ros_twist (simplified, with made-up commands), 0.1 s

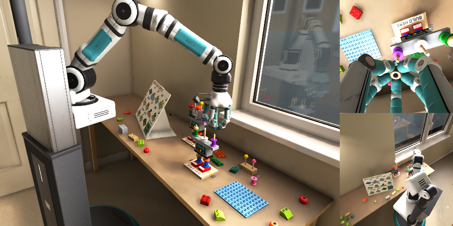R 362 -522 242, -3 -1 -100, 100 4 -3, 16, tips 0 -18 144, 15 -5 144, 9 12 144, -9 12 143, -15 -5 144. Base. Camera -418 -935 619, 71 61 -35, 65 -76 1

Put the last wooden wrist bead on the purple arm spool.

twist: {linear: {x: -0.005, y: 0.012, z: -0.046}, angular: {x: 0.00, y: 0.00, z: 0.00}}
gripper: {position: 0.001}
thumb: {thumb_x: 0.000, thumb_y: 0.000, thumb_z: 0.000}
index: {index_x: 0.000, index_y: 0.000, index_z: 0.000}
middle: {middle_x: 0.000, middle_y: 0.000, middle_z: 0.000}
ring: {ring_x: 0.000, ring_y: 0.000, ring_z: 0.000}
little: {little_x: 0.000, little_y: 0.000, little_z: 0.000}
cmd_vel: {linear: {x: 0.000, y: 0.000}, angular: {z: 0.00}}
